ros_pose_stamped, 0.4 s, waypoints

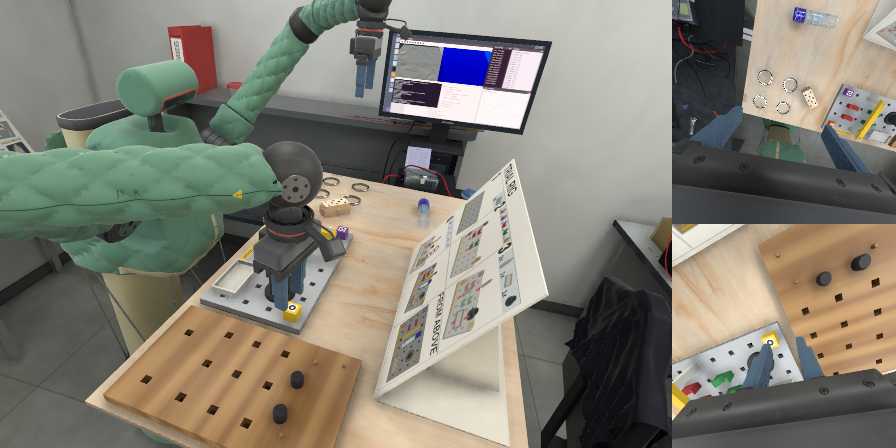R 650 -453 1179, -1 1 -100, -22 -98 -1, 34. L 632 110 1402, 0 0 -100, 0 -100 0, 110. Base. Camera 817 -861 1581, -20 83 -52, 96 27 6
right_pose: {position: {x: 0.6502, y: -0.4526, z: 1.1788}, orientation: {x: -0.994, y: 0.110, z: 0.003, w: 0.004}}
right_gripper: {position: 0.0338}
left_pose: {position: {x: 0.6323, y: 0.1102, z: 1.4015}, orientation: {x: -1.000, y: -0.001, z: 0.001, w: 0.001}}
left_gripper: {position: 0.1100}
base: {forward: 0.0000, left: 0.0000, turn_left: 0.000}

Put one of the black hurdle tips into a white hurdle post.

right_pose: {position: {x: 0.6955, y: -0.6009, z: 1.1404}, orientation: {x: -0.988, y: 0.157, z: -0.001, w: 0.001}}
left_pose: {position: {x: 0.6327, y: 0.1103, z: 1.4013}, orientation: {x: -1.000, y: -0.001, z: 0.001, w: 0.001}}
